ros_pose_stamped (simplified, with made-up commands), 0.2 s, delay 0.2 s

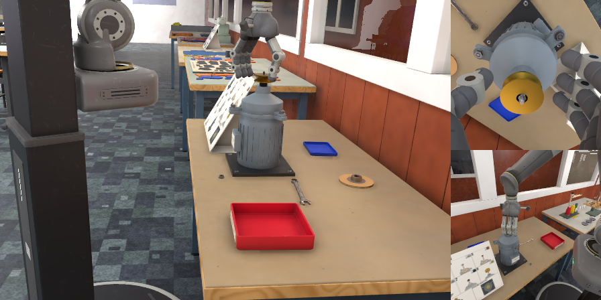R 533 0 313, -1 0 -100, -28 96 0, 79, tips 0 -53 176, 30 49 178, 0 49 178, -30 50 178. Base. Camera -317 -1035 488, 55 77 -31, 82 -57 4
pose: {position: {x: 0.5333, y: 0.0000, z: 0.3131}, orientation: {x: 0.141, y: -0.990, z: -0.001, w: 0.003}}
gripper: {position: 0.0791}
thumb: {thumb_x: 0.0000, thumb_y: -0.0531, thumb_z: 0.1761}
index: {index_x: 0.0303, index_y: 0.0495, index_z: 0.1785}
middle: {middle_x: 0.0000, middle_y: 0.0493, middle_z: 0.1782}
ring: {ring_x: -0.0303, ring_y: 0.0496, ring_z: 0.1784}
base: {forward: 0.0000, left: 0.0000, turn_left: 0.000}

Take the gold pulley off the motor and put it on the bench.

pose: {position: {x: 0.5627, y: 0.0042, z: 0.3289}, orientation: {x: 0.141, y: -0.990, z: 0.000, w: 0.001}}
gripper: {position: 0.0800}
thumb: {thumb_x: 0.0000, thumb_y: -0.0522, thumb_z: 0.1761}
index: {index_x: 0.0303, index_y: 0.0504, index_z: 0.1775}
middle: {middle_x: 0.0000, middle_y: 0.0507, middle_z: 0.1782}
ring: {ring_x: -0.0303, ring_y: 0.0511, ring_z: 0.1784}
